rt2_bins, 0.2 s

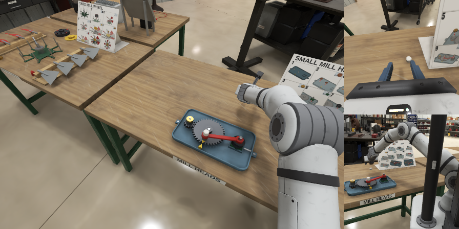R 588 646 92, 68 43 -60, 54 -84 1, 48. Base. Head 65 49. Camera -43 221 669, 28 60 -75, 91 -42 0

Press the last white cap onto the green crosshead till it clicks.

0 147 125 117 132 126 116 144 128 128 128 128 128
